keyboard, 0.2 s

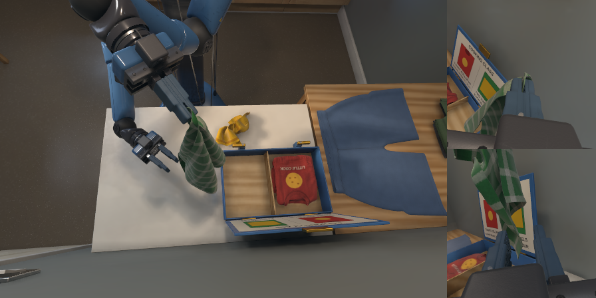R -118 700 181, 76 -21 -61, -62 0 -78, 30. L -36 335 172, 63 31 -71, -69 -20 -70, 2. Base. Camera 947, 7 95 31, 100 -7 0

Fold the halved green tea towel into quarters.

R> d1 r1 s2 L> r2 x2
